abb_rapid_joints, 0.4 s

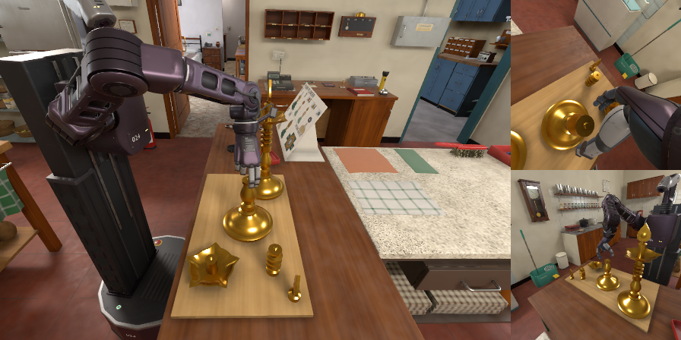R joints 128 25 -133 95 110 -77 124, 511 -128 1033, -12 31 -94, 33 -89 -33, 68, tips 12 -2 104, 20 79 105, 5 79 105, -8 35 52, -18 34 47. Torso joints 645. Base. Camera 591 -658 1395, -10 83 -55, 99 15 3
MoveAbsJ [128.4,24.7,-132.7,95.0,109.5,-76.6,124.3], vmax, fine, tool0;
g_MoveTo 68.0;
Set_thumb [12.1,-1.6,104.2];
Set_index [20.1,78.7,105.3];
Set_middle [5.0,79.3,105.0];
Set_ring [-8.4,34.5,51.9];
Set_little [-18.1,33.5,46.6];
Set_torso [644.8];
Set_base [0.0,0.0,0.0];

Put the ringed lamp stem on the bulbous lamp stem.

MoveAbsJ [128.8,31.3,-134.0,95.0,97.6,-70.6,97.2], vmax, fine, tool0;
g_MoveTo 65.7;
Set_thumb [12.3,-0.4,104.4];
Set_index [20.0,78.5,105.4];
Set_middle [4.9,78.7,105.1];
Set_ring [-8.4,35.1,54.2];
Set_little [-18.0,33.4,48.0];
Set_base [-0.2,-0.1,0.0];
